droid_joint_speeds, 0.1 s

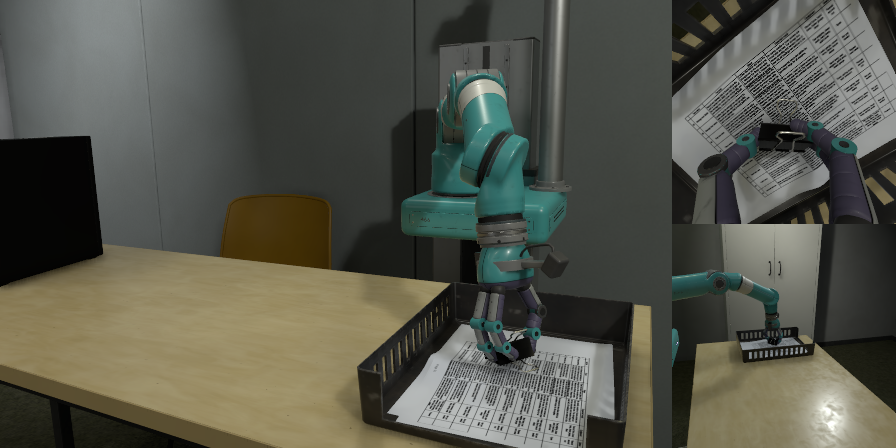R joints -20 76 39 -10 64 31, 602 223 45, 13 16 -98, 85 -52 3, 30, tips 0 -26 122, 10 13 121, -10 25 124. Torso joints 539. Camera 1266 348 323, -86 -47 -18, -48 88 -3

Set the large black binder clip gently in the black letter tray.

[0.01, 0.12, -0.10, 0.01, -0.02, -0.01, 0.86, 0.000, 0.000, 0.000, 0.000, 0.000, 0.000, 0.000, 0.000, 0.000, 0.000]
